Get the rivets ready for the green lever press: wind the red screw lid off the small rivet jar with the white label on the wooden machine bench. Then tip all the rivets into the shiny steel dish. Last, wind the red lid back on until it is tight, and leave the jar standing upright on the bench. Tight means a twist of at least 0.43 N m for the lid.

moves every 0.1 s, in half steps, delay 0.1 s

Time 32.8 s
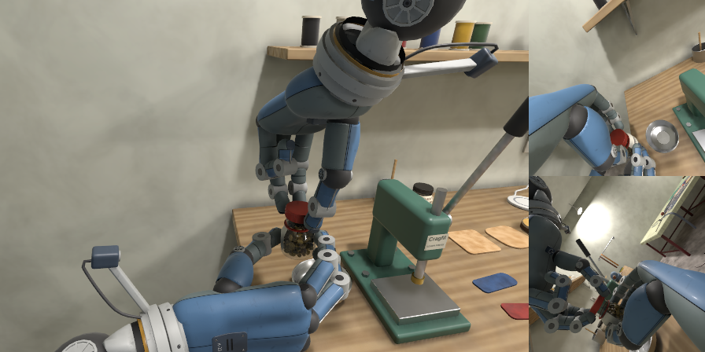C524 R515574355539500592592500461048t526536698i542609700m510610700r481569590e536592242 L515558358493600497543501410036t527458698i542396699m511396699r481431590e438437332

hold
hold
hold
hold
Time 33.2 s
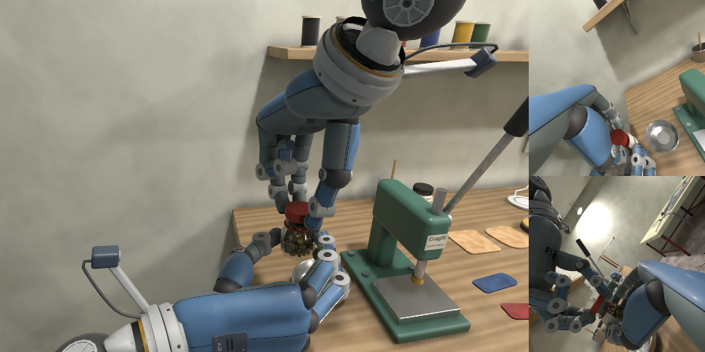C524 R515574355539500592592500461048t526536698i542609700m510610700r481569590e536592242 L515558358493600497543501410036t527458698i542396699m511396699r481431590e438437332

hold
hold
hold
hold
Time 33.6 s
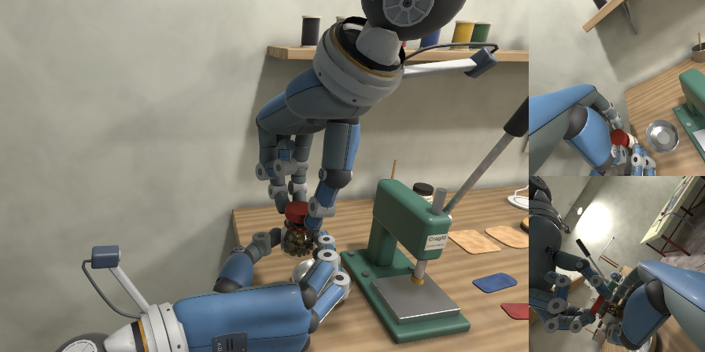C524 R515574355539500592592500461048t526536698i542609700m510610700r481569590e536592242 L515558358493600497543501410036t527458698i542396699m511396699r481431590e438437332

hold
Lt503469491
hold
hold
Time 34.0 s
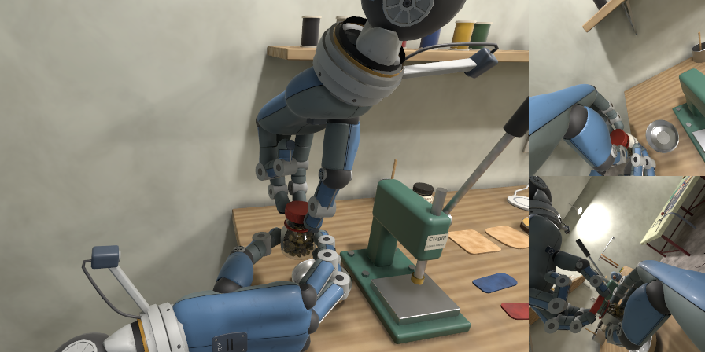C524 R515574355539500592592500461048t526536698i542609700m510610700r481569590e536592242 L515558358493600497543501410036t526458698i542396699m511396699r481431590e438437332

hold
hold
hold
L498488500
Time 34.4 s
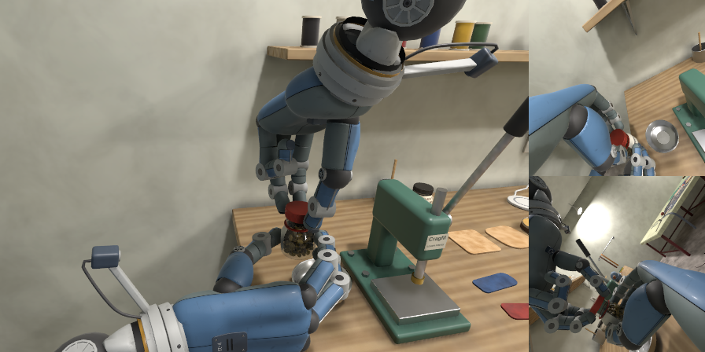C524 R515574355539500592592500461048t526536698i542609700m510610700r481569590e536592242 L515558358493600497543501410036t526458698i542396699m511396699r481431590e438437332

L498478500
L498462500
R498498500498500500500 L496446499
R512508503489500495500e502504484 L496430501
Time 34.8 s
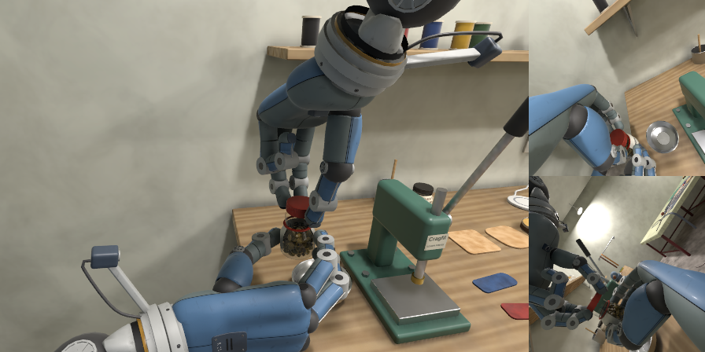C524 R514574355539500592592500461048t526535698i542609700m510610699r481569590e536592242 L516554357493600497543500410036t526458698i542396699m511396699r481431590e438436331

R527520506475500492500e501512467 L496418501
R547536511458498488500e499524444 L498418500
R560550514442498483500e491532432 L498428500
R566560515429498479500e478536433 L497454497
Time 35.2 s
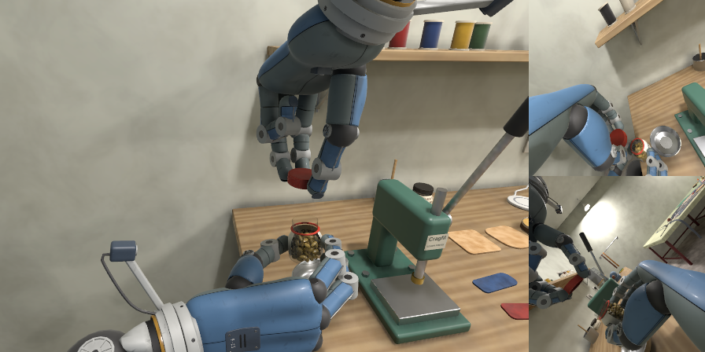C524 R519579357539513591592490462048t526535698i542609700m510610699r481569590e536594238 L516542358494600497543500410036t526458698i542396699m511396699r481431590e434431330

R564564517420498475500e469534450
R556562517420498475500e480518479
R548556515421498476500e501498506 L496496501
R535534510421494469500e528476531
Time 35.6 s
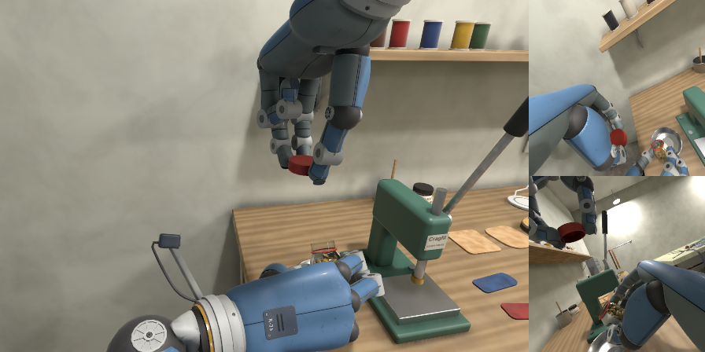C524 R530591359541546579590464474048t526535698i542609700m510610699r481569590e532599229 L516538357493600497543500410036t526458698i542396699m511396699r481431590e432429329

R523510505422490465500e541462544
R512496501441490472500e535466537
hold
hold
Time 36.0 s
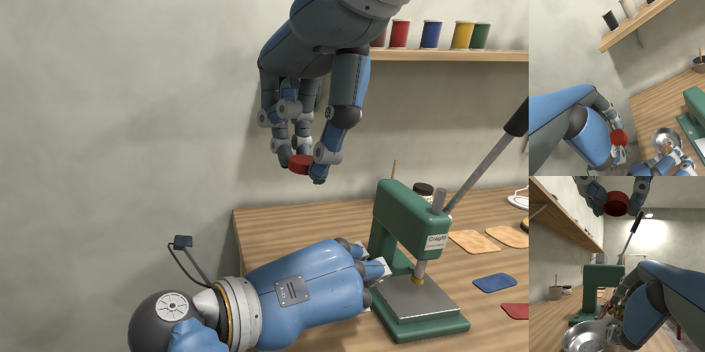C524 R535596359548566558582443497048t526535698i542608700m510610699r481569590e537594235 L516538358493600497543500410036t526458698i542396699m511396699r481431590e432429329

hold
hold
hold
hold
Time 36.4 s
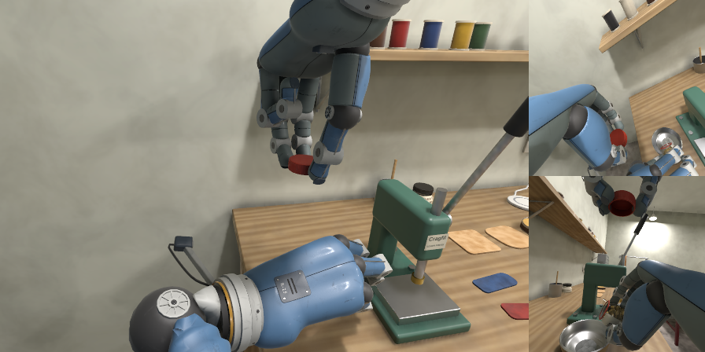C524 R535596359548567556582442499048t526535698i542608700m510610699r481569590e538593235 L516538358493600497543500410036t526458698i542396699m511396699r481431590e432428329

hold
hold
hold
hold
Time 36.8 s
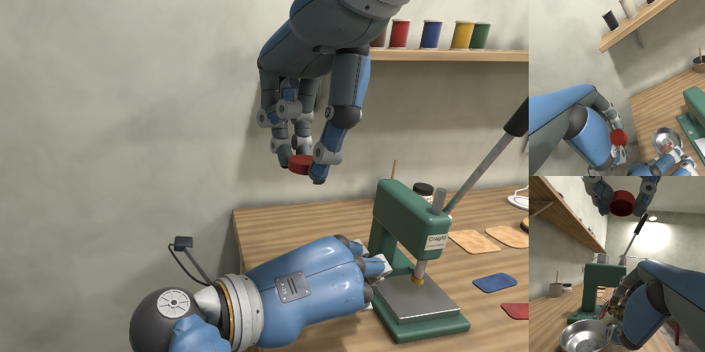C524 R535596359548567556582442499048t526535698i542608700m510610699r481569590e538593235 L516538358493600497543500410036t526458698i542396699m511396699r481431590e432429329

R497492503476494486500e484508507
R498490510452490475500e471512512
R498488516438486467500e475504527
R496490518438486467500e476498533
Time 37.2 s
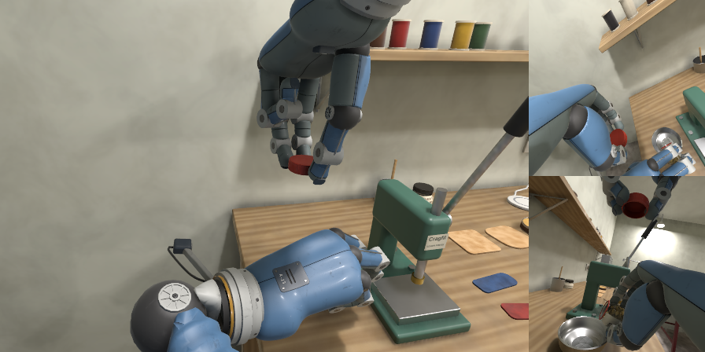C524 R536596359552571547577437511048t526535698i542608700m510610699r481569590e536594236 L516538358493600497543500410036t526458698i542396699m511396699r481431590e432429329

R496492518443488470500e480498534
R494494517449490474500e486492536
R492492517454490475500e493486539
R492490519458490476500e489486537
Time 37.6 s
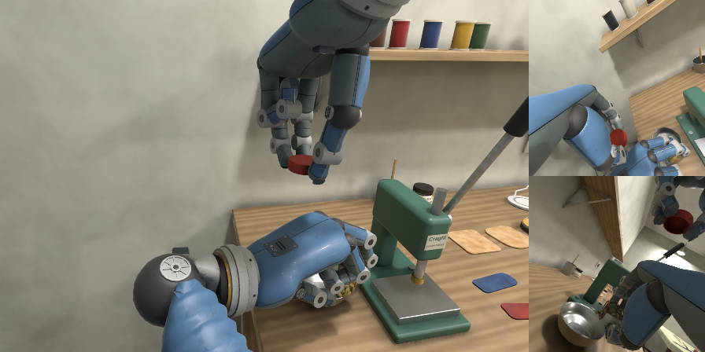C524 R536595361562574526564433538048t526535698i542608700m510610699r481569590e532594242 L516538358493600497543500410036t526458698i542396699m511396699r481431590e432429329

R489492520458490478500e480494532
R489490522460490478500e482490535
R488488524459490480500e491482541
R488486524460490478500e497474547
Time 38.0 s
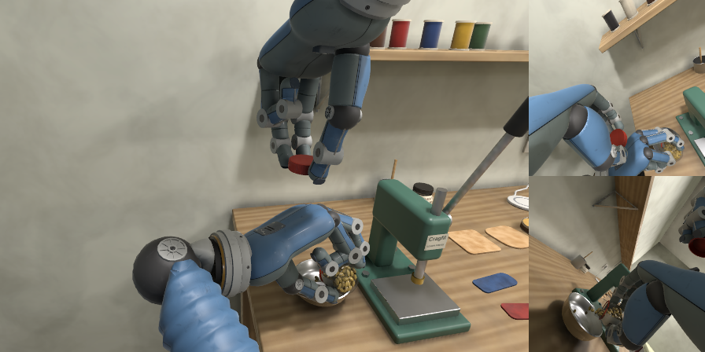C524 R535594364570570511554437557048t526535698i542608700m510610699r481569590e530592248 L516538358493600497543501410036t526458698i542396699m511396699r481431590e432429329

R486490524457490480500e499472549
R486490525457490480500e499470549
R486492524457490480500e499468549
R484494523456490477500e497468549
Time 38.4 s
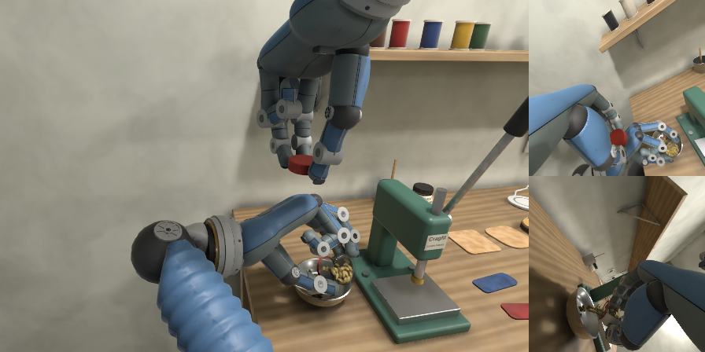C524 R534593367578562498543448573048t526535698i542608700m510610699r481569590e529588256 L516538358493600497543501410036t526458698i542396699m511396699r481431590e432429329

R484496523452488477500e495468548 Lt505469491
R484498523448488476500e494468546
R486500524446488475500e498458551
R486502524444488475500e500454551
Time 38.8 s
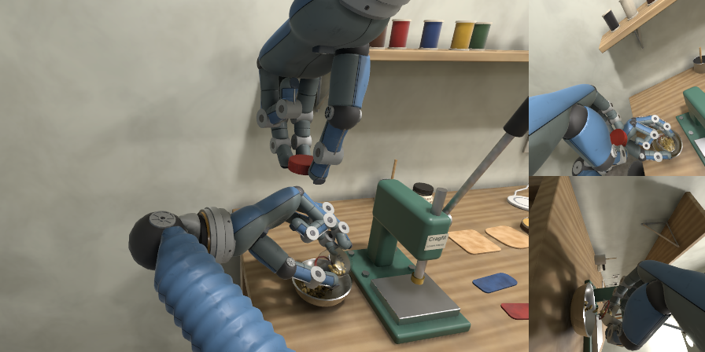C524 R532592370587548487533465588048t526535698i542609700m510610699r481569590e528583264 L516538358493600497543501410036t527458698i542396699m511396699r481431590e432429329

R488504524443488472500e499456549
R488504524444486475500e495458546
R488506524448488476500e504444552
R489506520454488479500e515424559
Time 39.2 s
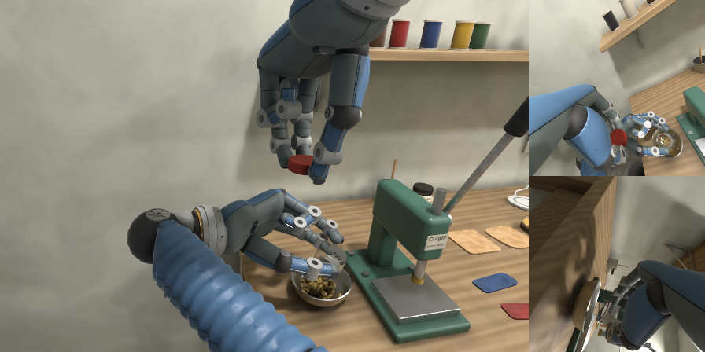C524 R531592374594528480523492597048t526535698i542609700m510610699r481569590e527575273 L516538358493600497543501410036t527458698i542396699m511396699r481431590e432429329

R492504517462490485500e519418558
R495502511472494489500e516428547
Re507454530
hold
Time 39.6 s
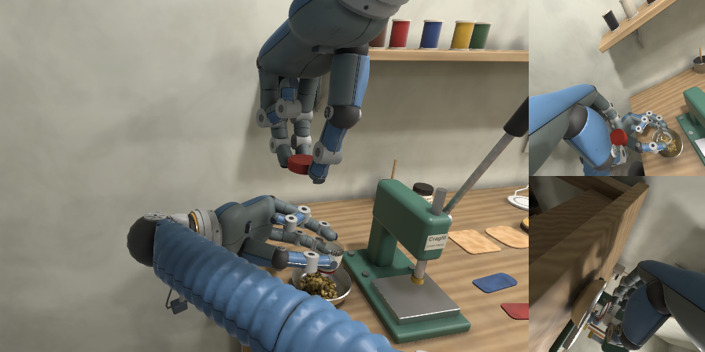C524 R530593377597512480519510598048t526535698i542609700m510610699r481569590e529563282 L515538358493600497543501410036t527458698i542396699m511396699r481431590e432428329

R498496500
R498496500499500504500
hold
hold
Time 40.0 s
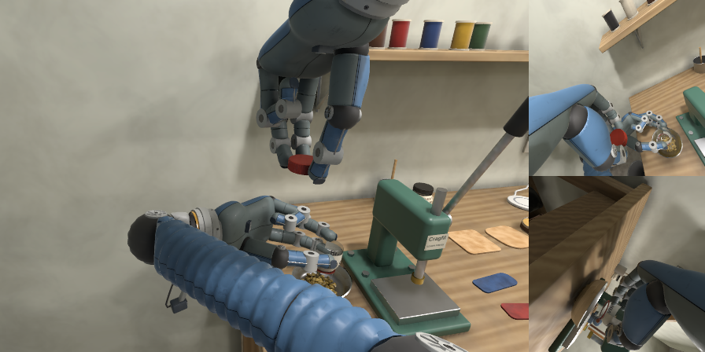C524 R530593377597513480518512598048t526535698i542609700m510610699r481569590e530561284 L516538358493600497543500410036t527458698i542396699m511396699r481431590e432428329

hold
R499494498517502506500
R499490498536506514500
R501484496562512525500e507526477
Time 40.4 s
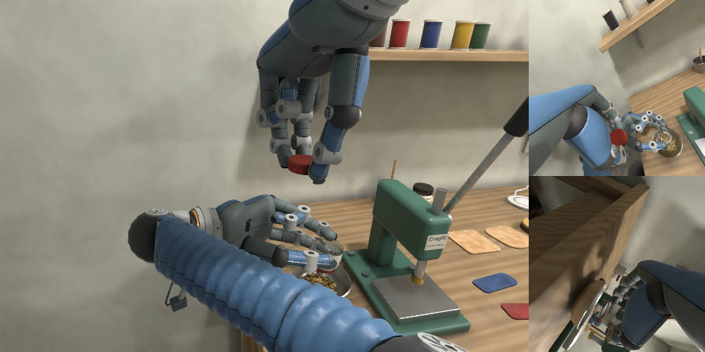C524 R530593378597516480519509598048t526535698i542609700m510610699r481569590e530561284 L515538358493600497543500410036t527458698i542396699m511396699r481431590e432428329

R501480494581516533500e508538467
R502478492594516538500e510546457
R503478488599516541500e514550450
R502478484601516542500e511554445
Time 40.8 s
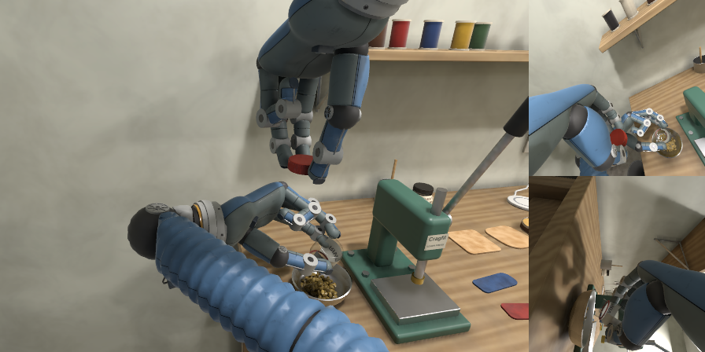C524 R530592377589543486528470591048t526535698i542609700m510610699r481569590e532566279 L515538358493600497543500410036t527458698i542396699m511396699r481431590e432428329

R501480480601516542500e508558440
R498478475602516540500e503562435
R496478472600514539500e497564432
R493480468600514539500e494564427
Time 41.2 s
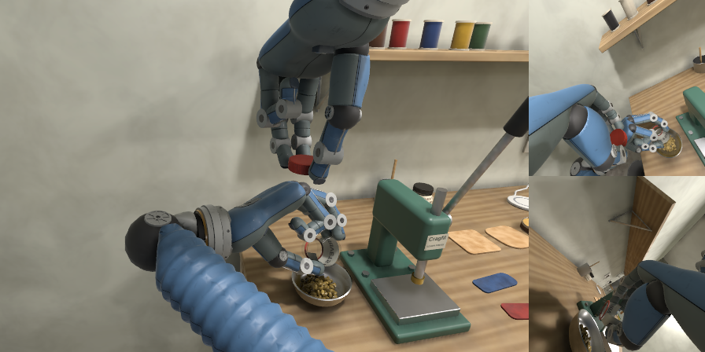C524 R529590376574566512548435559048t526535698i542609700m510610699r481569590e535575268 L516538358493600497543500410036t527458698i542396699m511396699r481431590e432428329

R490480463599512541500e489564424
R487480458601510542500e485564421
R484478453601510542500e480562419
R479476448601508542500e476560418
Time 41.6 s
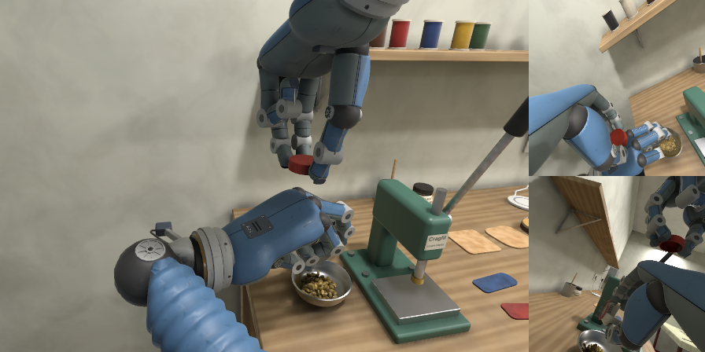C524 R527587372559566547568428516048t526535698i542609700m510610699r481569590e534586255 L516538358493600497543500410036t527458698i542396699m511396699r481431590e432428329

R474474443601506544500e471558419 L496500499
R467472437601504544500e467554421 L496516499
R464470434598504545500e458552423 L496536499
R461468438591502542500e435558419 L497556497
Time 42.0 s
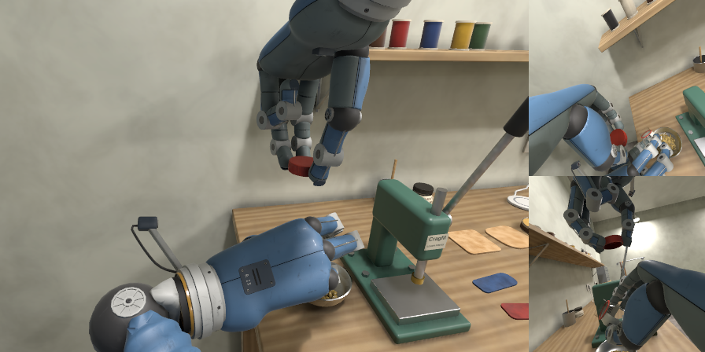C524 R523581364546543578584451478048t526535698i542609700m510610699r481569590e531596241 L516539358493600497543500410036t527458698i542396699m511396699r481431590e433429329

R462468442580502537500e433552427 L497564497
R466472451563500529500e445538446 L496560499
R472476461548500521500 L496546499
R481484475530500513500 L496528499
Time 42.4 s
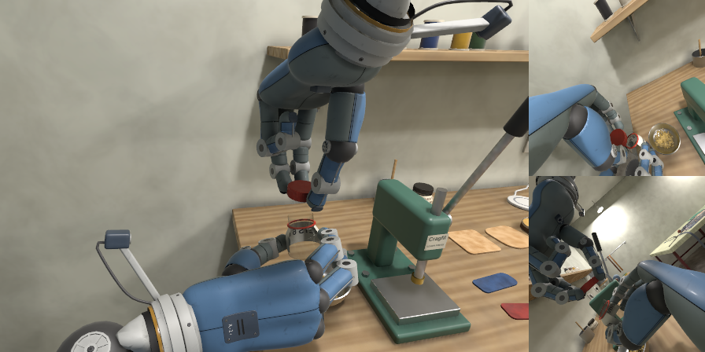C524 R517575356539515591591483463048t526535698i542608700m510610699r481569590e521604228 L516550357493600497543500410036t527458698i542396699m511396699r481431590e436433331

Lt503469491
hold
hold
hold
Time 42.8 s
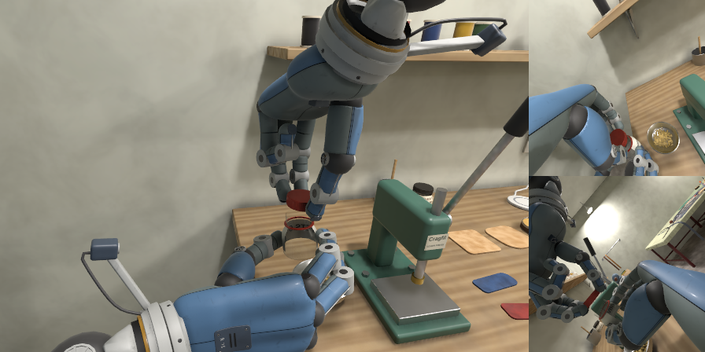C524 R515573354539508592592490462048t526535698i542608700m510610699r481569590e519605226 L516553357493600497543501410036t526458698i542396699m511396699r481431590e437434331

L496504501
L493512503
L493518503
R498498500 L494516501
L496512499
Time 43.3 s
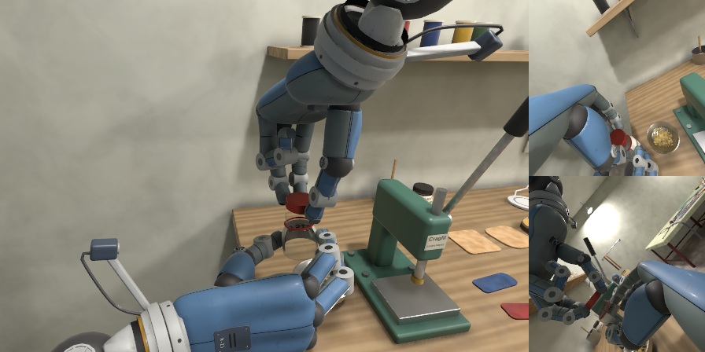C524 R515573354539508592592490462048t526535698i542608700m510610699r481569590e519605226 L515554358493600497543500410036t526458698i542396699m511396699r481431590e437435332

L496510499
L494506501
R496496499502500500500 L493502503
R494498501503500503500 L491500504
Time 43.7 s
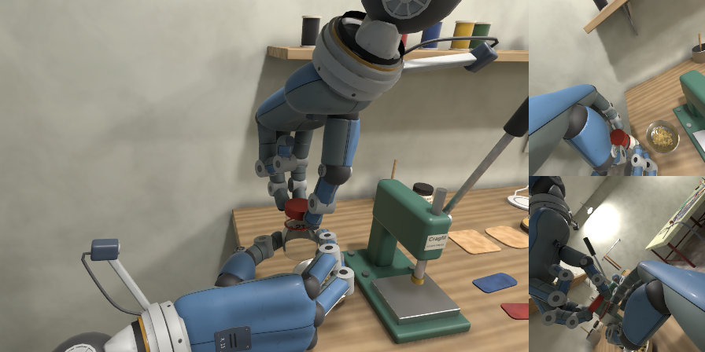C524 R515573354539508592592490462048t526535698i542608700m510610699r481569590e519605226 L515557358493600497543500410036t526458698i542396699m511396699r481431590e438436332

R493498503506502508500 L491498504
R491500504511502513500 L493500503
R493500504513502515500 L496502501
R493500504513500513500 L496504499
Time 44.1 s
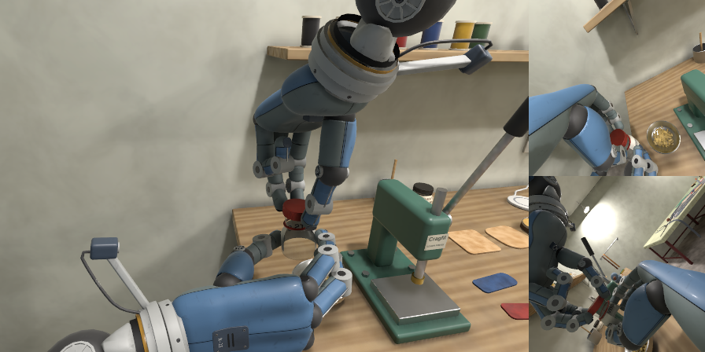C524 R515574354539506592592494461048t525535698i543608700m510610699r481569590e518606226 L514557358493600497543500410036t526458698i542396699m511396699r481431590e437436333

R493500503512500511500 L499506498
R494498501508500508500 L499508496
L499508496
hold
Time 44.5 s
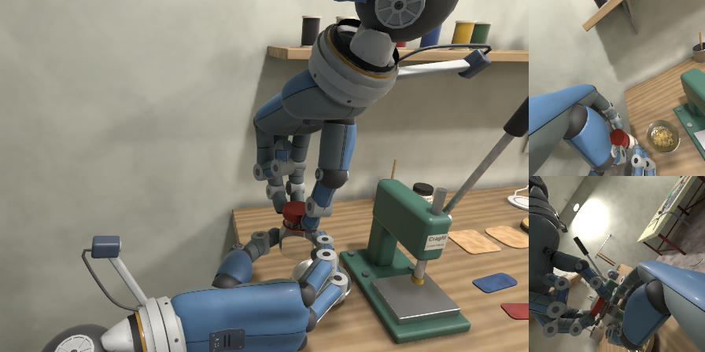C524 R514574355539503592592504461048t525535698i543608700m510610699r481569590e515606227 L515559358493600497543500410036t526458698i542396699m511396699r481431590e438437333

hold
hold
hold
R499498498500494500500 L496498499500518498500
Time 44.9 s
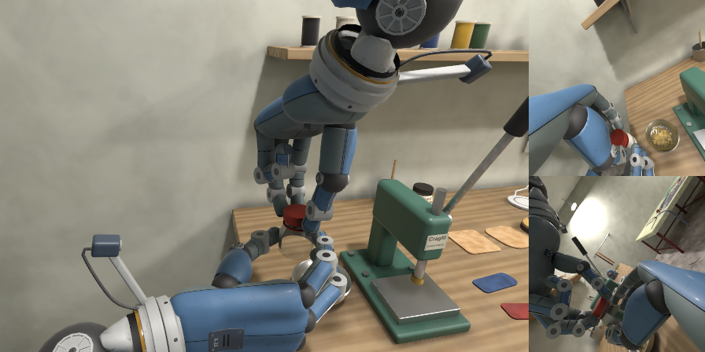C524 R514574355539502592592505461048t525535698i543608700m510610699r481569590e515606227 L515559358493600497543500410036t526458698i542396699m511396699r481431590e438437333

R501500496500486500500e531498472 L497500497500536500500
R502508492500476498500 L493508494500564500500
R501516488500468498500 L492516490500584500500e444468528
R500524484500462498500 L487524485500598500500e434466538
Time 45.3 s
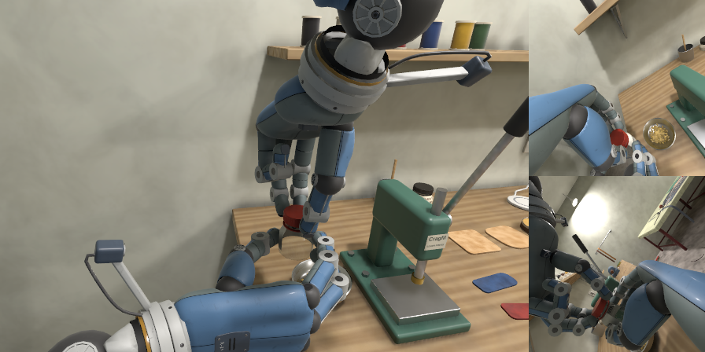C524 R514574355534503594594505466048t525535698i542608700m510610699r481569590e519606223 L515560358493600498528500404036t526458698i542396699m511396699r481431590e435435334

R498532481500460498500 L486532480500602498500e428472547
R497536479500460498500 L485534478500604498500e425484557
R497538479500460500500 L483538478500604498500e423496566
R499534479498460500500 L484534480498604500500e419506574
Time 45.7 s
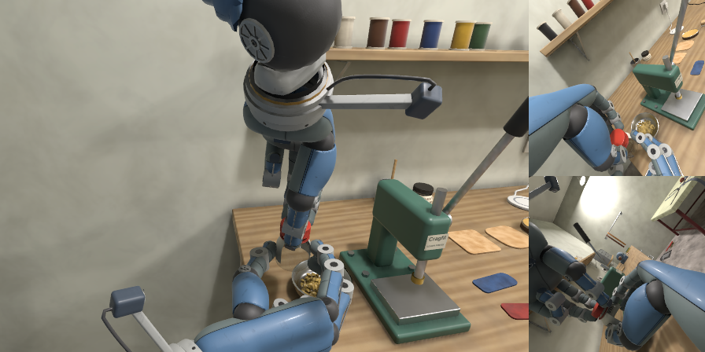C524 R513579353513502599599505487048t526535698i542608700m510610699r481569590e533602210 L513565356493600502472500404036t526458698i541396699m511396699r481431590e423429340

R500530484498458500500 L484528482498604500500e416516579
R503520488499458498500 L487518487498604500500
R504512493499460498500 L488512491499604498500
R505506495498462500500 L491504496499598498500
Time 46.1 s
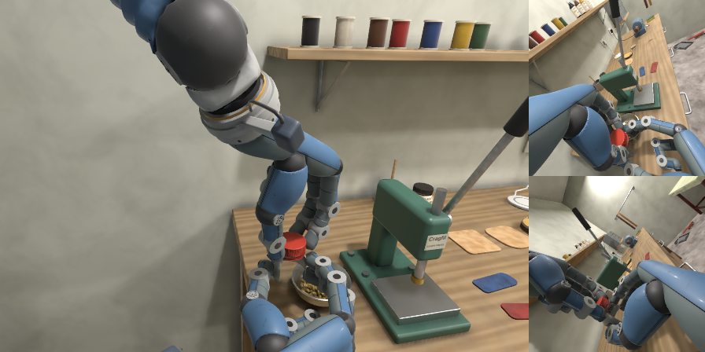C524 R512585351490502600599505509048t526535698i542608700m510610699r481569590e548594198 L512571353494600506423499437036t526458698i541396699m511396699r481431590e410429352

R507500497498464500500e575434462 L493500496499590498500
R508498500500468500500 L494498499499580498500
R508496500500472498500 L498496500499568496500
R506496499500476498500 L500494502501560496500e574450402
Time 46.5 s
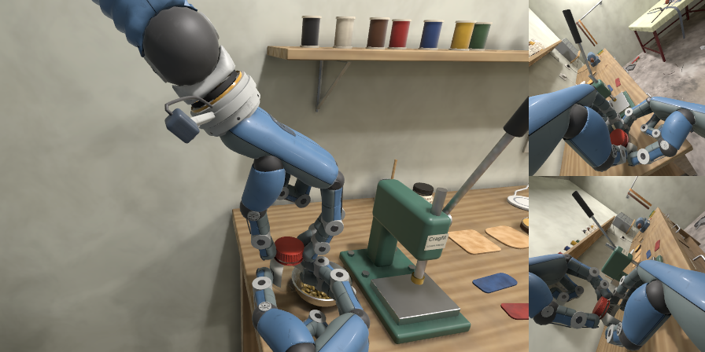C524 R512586350470502595595505530048t525535698i542608700m510610700r481569590e561583190 L511572352498600507401499486036t526458698i541396699m511396699r481431590e402429356

R506496501499480498500 L498494501500554498500e578466411
R503496503498476500500 L496494501500562500500
R503496505498470500500 L493496503502578500500
R503498505498464500500 L493498503502592500500e571536486
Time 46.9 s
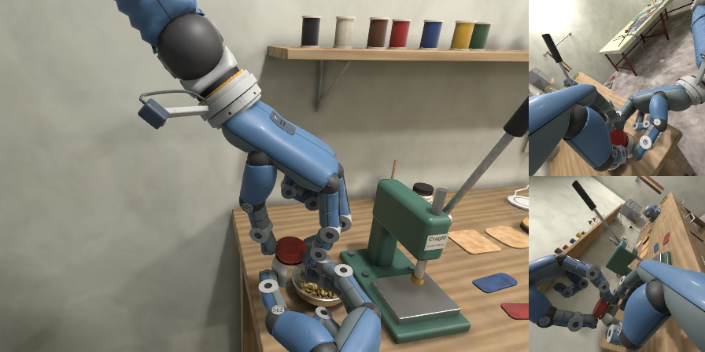C524 R513585350458501591591504542048t526535698i543608700m510610700r481569590e567576187 L512572352502600507402501521036t527458698i541396699m511396699r481431590e410422343

R505498505499462498500 L493498503502600500500
R505498505499462498500 L493498503501598502500
R505498505499464498500e521468488 L494498501500592502500
R503498505498468500500 L496498501500582502500
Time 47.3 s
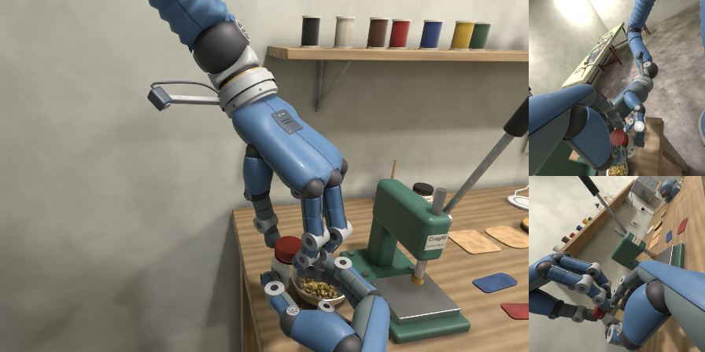C524 R513585351440501580580504560048t526535698i543608700m510610700r481569590e574567184 L511572352506600505427501568036t527458698i541396699m511396699r481431590e419428342

R503498503498472500500 L496500501500572502500e558566515
R501498502498478500500 L498500501502562500500
R503498503499480498500e492510498 L498500501502554500500
R503498503500484498500t504534492i497484496m500484495e499504506 L498498501502548500500
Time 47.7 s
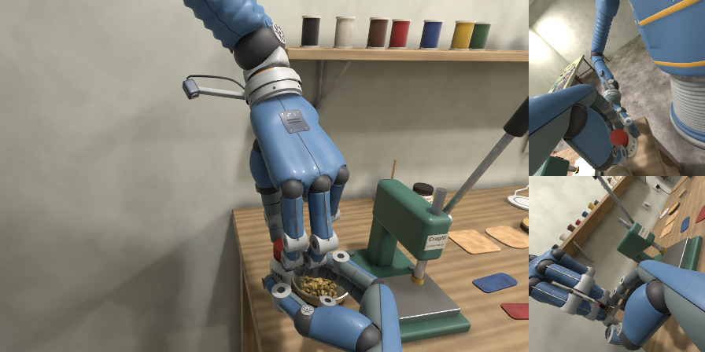C524 R513585351427501568568504573048t525535698i543608700m510610699r481569590e575566182 L511572352507600502463501593036t529458698i541395699m511396699r481431590e427436345

R503500503498484500500 L498500501500544500500t498468491m500511496
R501500502498486500500e521476523 L498498501500540500500
R500500502498488500500 L498498500502536500500
R498496501500490500500 L496496499502526500500t494469490m501511496
